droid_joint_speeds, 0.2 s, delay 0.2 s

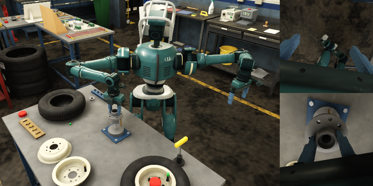R joints 98 64 -91 123 -84 93 -95, 373 -255 159, -1 0 -100, 44 90 0, 44. L joints 144 80 -127 106 -77 104 -124, 373 428 245, 0 0 -100, 52 -85 0, 110. Torso joints 413. Base. Camera 1402 -141 922, -85 2 -53, 2 100 1

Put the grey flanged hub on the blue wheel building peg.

[-0.05, 0.01, -0.02, 0.01, -0.06, -0.05, 0.00, 0.69, 0.00, 0.00, 0.00, 0.00, 0.00, 0.00, 0.00, 0.00, 0.000, 0.000, 0.000, 0.00]
